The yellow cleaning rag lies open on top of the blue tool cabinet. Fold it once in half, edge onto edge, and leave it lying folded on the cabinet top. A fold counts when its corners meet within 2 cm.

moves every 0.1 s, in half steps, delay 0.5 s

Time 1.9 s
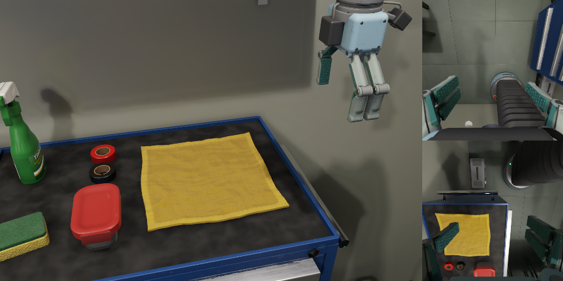C533 R551576386500600500521500402120e610513397 L530625221500600500479500598120e586586233

hold
R500506500 L500506500
R500518500e500518500 L500520500e500518500
R500536500e500536500 L500536500e500536500
R500548500e502548501 L500548500e500550500
R500550500e501548503 L500548500e500548500
R500546500e499544502 L500546500e500546500
R500536500e501540498 L500536500e500540500
R503520499e502528494 L500520500e498528499
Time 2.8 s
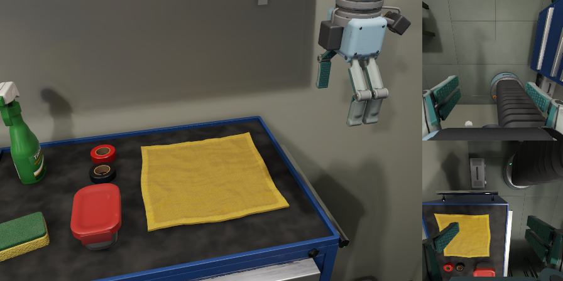C533 R551579386500600500521500402120e610514398 L530628221500600500479500598120e586587233

hold
hold
R500498500
hold
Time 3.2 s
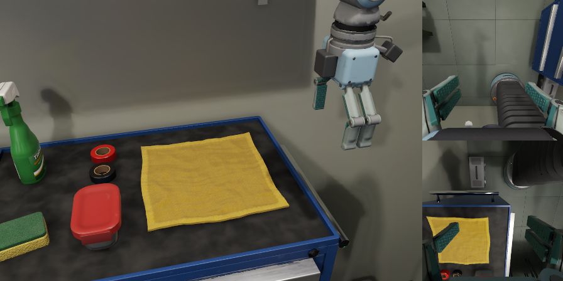C533 R551589386500600500521500402120e610524398 L530638221500600500479500598120e586597233

hold
R498500504499502502500
R489492515499510508500
R472482536499526519500
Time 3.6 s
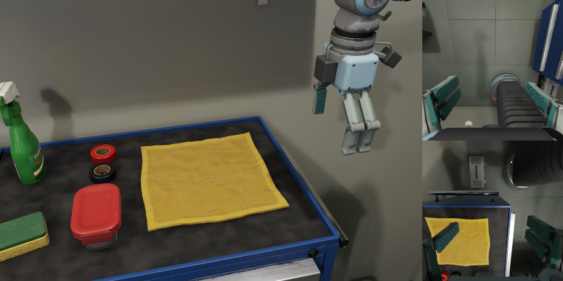C533 R551590386500600500521500402120e610528397 L530639221500600500479500598120e586600233

R457470562496544531500
R445460590491564544500
R439454616483582551500
R437454641472598558500
R442462662460612561500
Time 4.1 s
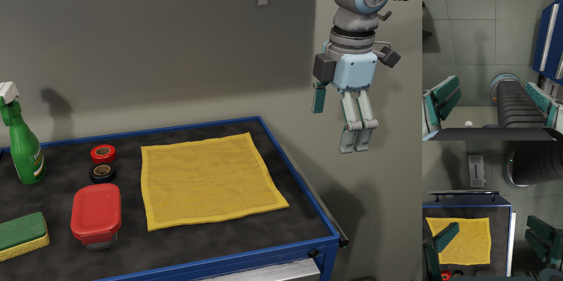C533 R550590387498600499518500402120e611529398 L530640221500600500479500598120e586600233

R447478675446622562500
R453506671434622555500
R452538662422624552500
R448568636414620547500e447632508
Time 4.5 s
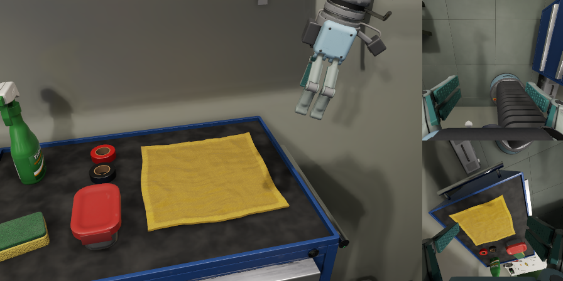C533 R539582405469595499475490404120e616538409 L530640221500600500479500598120e586600233

R436590597410612539500e426620486
R425602556413600531500e413594469
R414602514419586523500
R412594483427574515500
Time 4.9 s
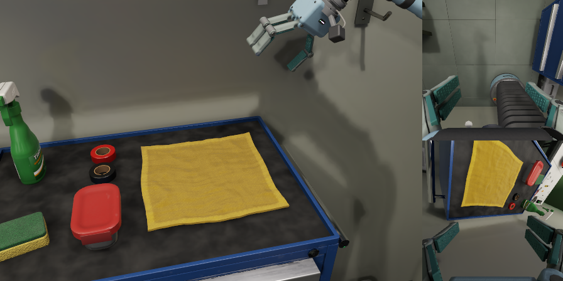C533 R529578440434575506429440464120e619560421 L530639221500600500479500598120e586600233

R408580462436560513500
R417560449448548511500
R433538442460536507500 L502500501
R452518448472526504500
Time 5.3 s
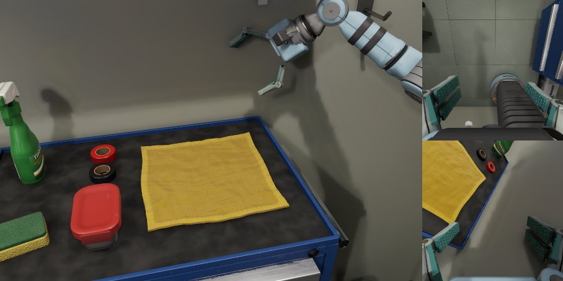C533 R516595461424562518459433562120e604585419 L530639221500600500479500598120e586600233

R469506461483516504500
hold
R497502497 L501498503
hold
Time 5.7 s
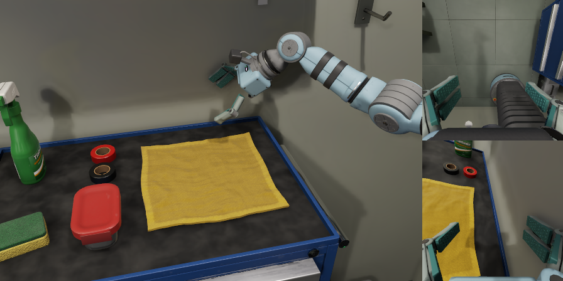C533 R498612454427565520500471596119e587592407 L530640221500600500479500598120e586600233

hold
R500498500
hold
R501502498500500500460
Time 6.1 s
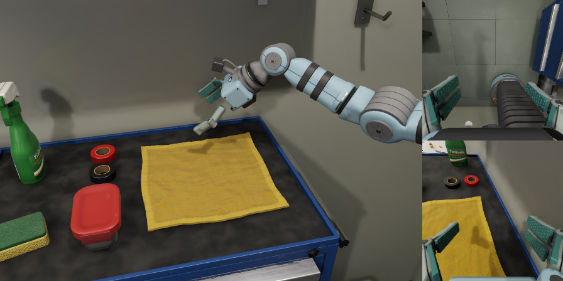C533 R491615446428566520513485598120e581592401 L530640220500600500479500598120e586601233

R500512500500500500460 L500500500
R499520502500500500460
R500522500500500500460
R500522500500500500460
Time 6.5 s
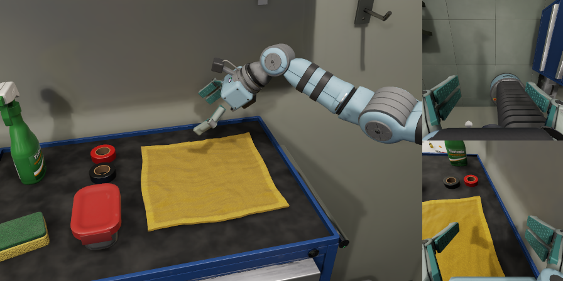C533 R491615447428566520513485598120e581592402 L530639221500600500479500598120e586601233

R502524501500500500465
R502522501
R502522501
R500524500
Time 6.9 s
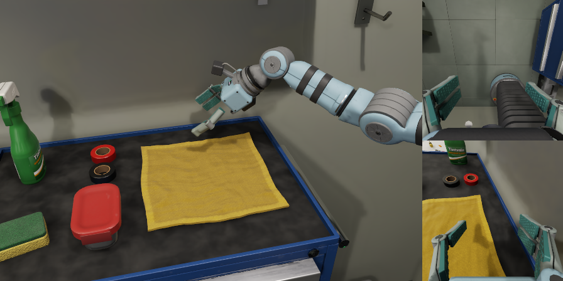C533 R491617447428566520513485598090e581593401 L530640221500600500479500598120e586601233

R500532500
R500534500
R500530500
R501522498
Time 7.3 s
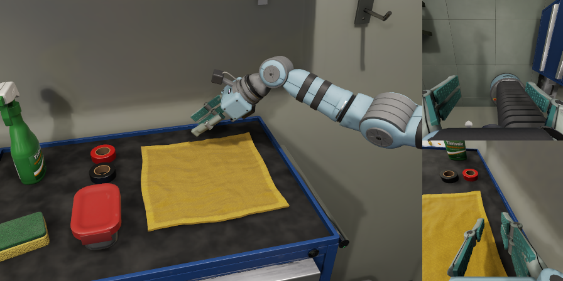C533 R491623447428566520513485598034e582595402 L530640221500600500479500598120e586601233

R500510494
R499506491500500500493
R499506491503500499500
R498506488508500497487
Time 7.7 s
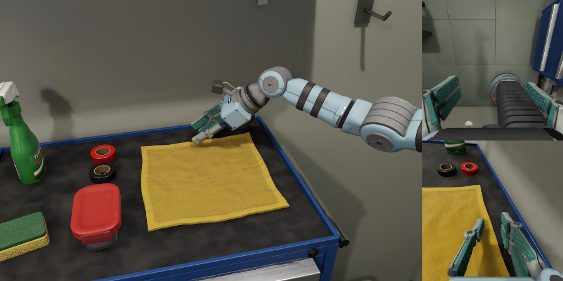C533 R491629447428566520513485598034e582597401 L530640221500600500479500598120e586601233

R496508483510500496500
R494508482514500497493
R494508482517498496500 L498502499
R494508484515498495494
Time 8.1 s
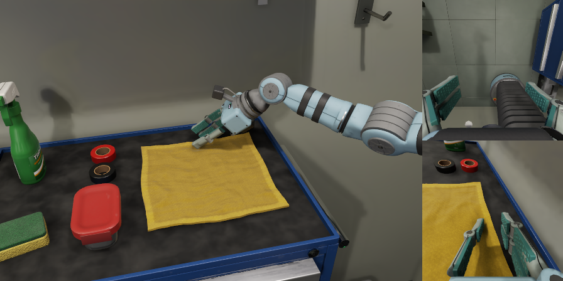C533 R491631446427565521514484598034e583599401 L531639221500600500479500598120e586601233

R495506487512498498500
R496506490507498499495
R496506494503498499495
R496506494 L498500499
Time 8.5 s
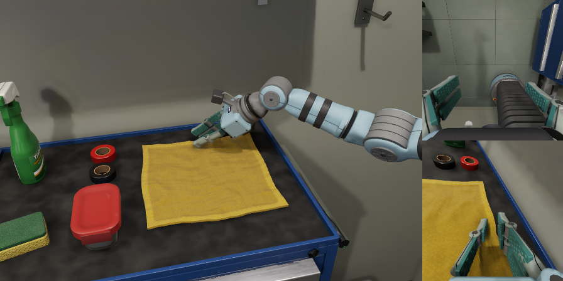C533 R491631445429564528514474596016e585604401 L531639221500600500479500598120e586601233

hold
hold
hold
hold
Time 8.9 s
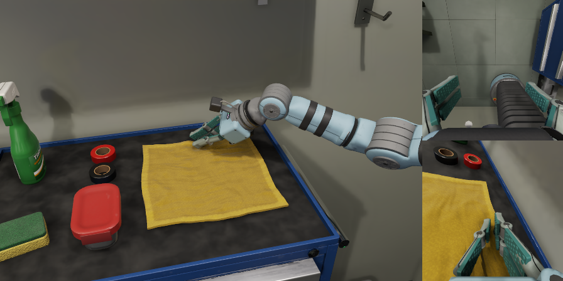C533 R491631443429562534513464592004e585607400 L531640221500600500479500598120e586601233

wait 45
R496504494
R498498490
R500492485
R501486481
R506484474
R509486467498500499500
R510488461497496497500
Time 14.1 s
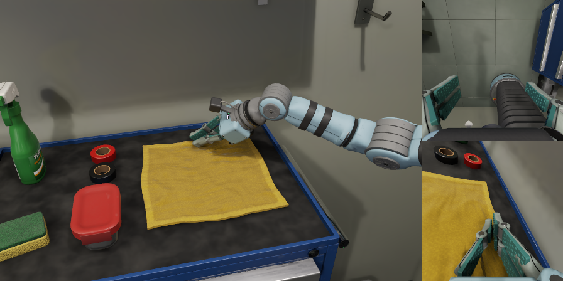C533 R491631443430562534513463592002e585607400 L531639221500600500479500598120e586601233

R511494459499492493500 L501500498
R509498458499492491500 L501500498
R508498460499492491500
R509496463499492491500
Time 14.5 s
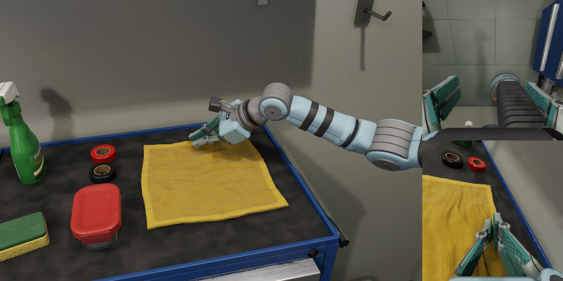C533 R491629438430562534513464592002e587609401 L530640221500600500479500598120e586600233

R508496471499494491500
R504498480
R502498490 L500500500
hold
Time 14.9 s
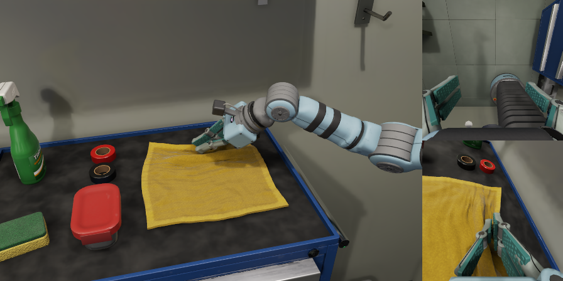C533 R493628430431565531508464593002e588610401 L530640221500600500479500598120e586601233

hold
R502486496
R502472490500498500500
R506468481501498498500
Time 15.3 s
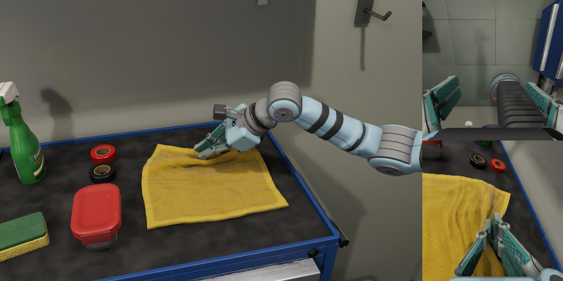C533 R494627424433569528503464593002e587611400 L530639221500600500479500598120e586601233

R507472473502498496500
R507478462504496495500
R508482454507496494500
R511488448509496493500
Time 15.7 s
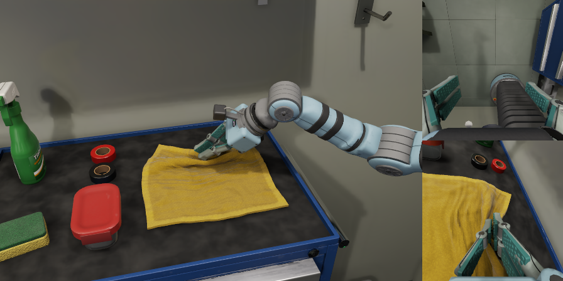C533 R494626423433569528502464593002e587611400 L530640221500600500479500598120e586601233

R511492442509496493500
R513496438510498496500
R513498436510500498500
R513500436509502499500
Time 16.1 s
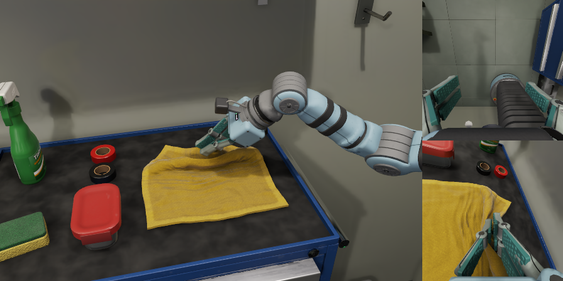C533 R496620418434570528500463593002e585610399 L530640221500600500479500598120e586601233

R512502440508502501500
R511508446507502503500
R512514451507502503500
R511524457506500502500
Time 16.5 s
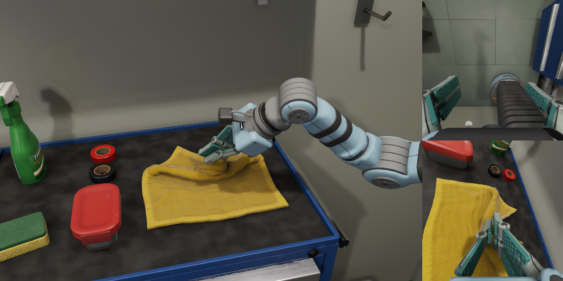C533 R498618406436570532497456590002e582614393 L530640221500600500479500598120e586601233

R507532466506500502500
R505538476504500500500
R504540486503498497500
R500526494
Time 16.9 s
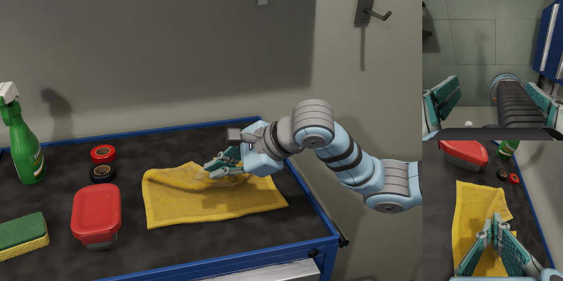C533 R501618394436567537499450587002e581621383 L530640221500600500479500598120e586601233

hold
hold
hold
hold
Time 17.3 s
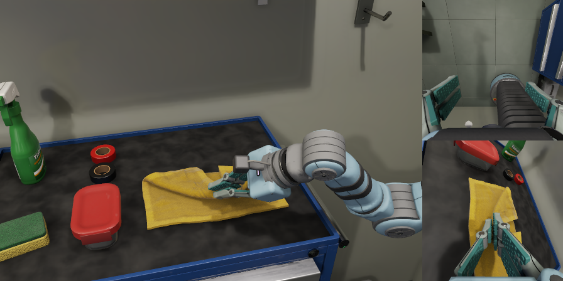C533 R503625386435564540500446584002e583628375 L530640221500600500479500598120e586601233

R501498503500500500514
R501494507500500500524
R503490508
R506486507500500500520
R510478502494498498500
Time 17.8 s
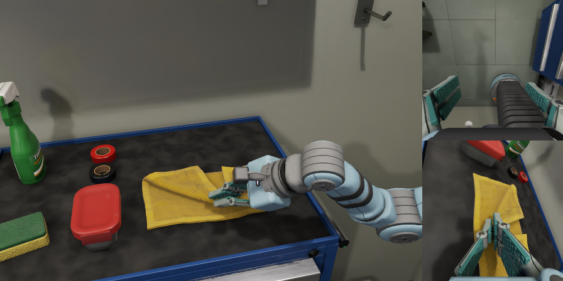C533 R503628385435564540498446584002e584630375 L530640221500600500479500598120e586601233

R511468500490496494500
R498466514487498490500
R484470532484500487500
R472478551478502485500
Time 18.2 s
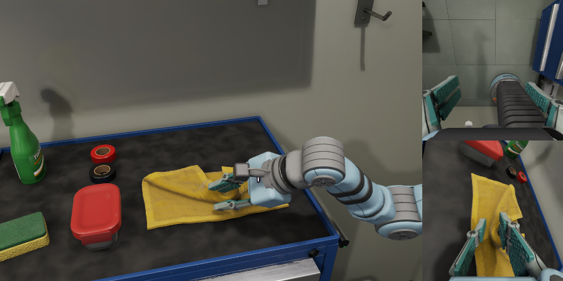C533 R503627387435565540498446584028e584629376 L530640221500600500479500598120e586601233

R470486561474502485500
R475492555474502489500
R482496544477500493500
R484498539480500496500
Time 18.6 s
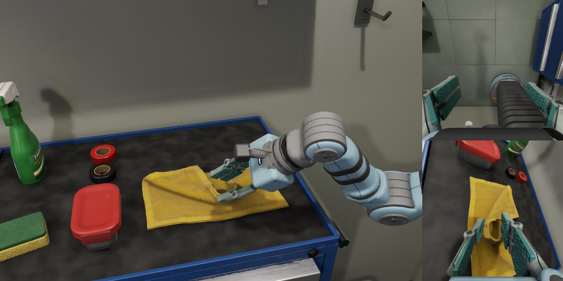C533 R504621389438571534494452588034e581624380 L530640221500600500479500598120e586601233

R481500540479500498500
R476504548474502500500
R470508561468504504500
R474512558472506510500
